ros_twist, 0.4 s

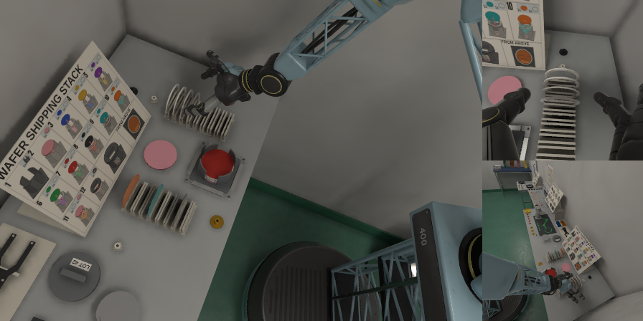R 663 -486 139, 68 -18 -71, -22 -98 4, 112, tips 0 -69 176, 30 125 157, 0 67 178, -30 124 157. Camera 640 159 1008, -13 -45 -88, -98 -9 19

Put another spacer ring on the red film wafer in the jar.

twist: {linear: {x: 0.002, y: -0.004, z: -0.150}, angular: {x: 0.05, y: -0.02, z: -0.07}}
gripper: {position: 0.113}
thumb: {thumb_x: 0.000, thumb_y: 0.000, thumb_z: 0.000}
index: {index_x: 0.000, index_y: 0.000, index_z: 0.000}
middle: {middle_x: 0.000, middle_y: 0.000, middle_z: 0.000}
ring: {ring_x: 0.000, ring_y: 0.000, ring_z: 0.000}
